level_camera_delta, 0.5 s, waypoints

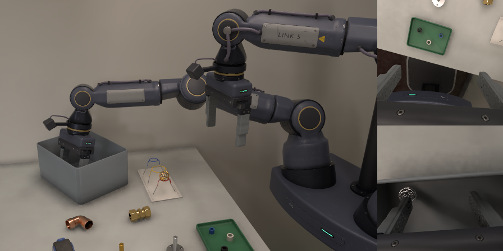R -315 564 1006, -16 96 -22, -73 4 68, 82. L 91 338 817, 0 100 0, -47 0 88, 110. Camera 610, 1 37 93, 100 -3 0

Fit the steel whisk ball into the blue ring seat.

R516488480500501500488 L501499500500500500500
